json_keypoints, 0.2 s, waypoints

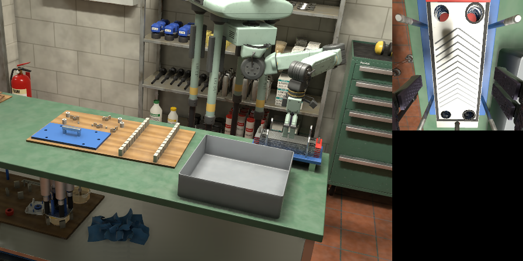R 643 -44 126, -1 0 -100, 78 -62 -1, 105. Base. Camera 2041 -1071 870, -83 37 -42, 37 92 7
{"arm": {"points": [643.4, -44.3, 246.0, 594.0, -5.1, 126.4, 691.6, -82.5, 125.6]}, "base": [0.0, 0.0, 0.000]}

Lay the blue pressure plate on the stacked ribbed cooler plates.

{"arm": {"points": [642.0, -43.3, 284.9, 593.7, -5.1, 164.5, 691.2, -82.5, 165.3]}, "base": [-0.4, -0.1, 0.000]}
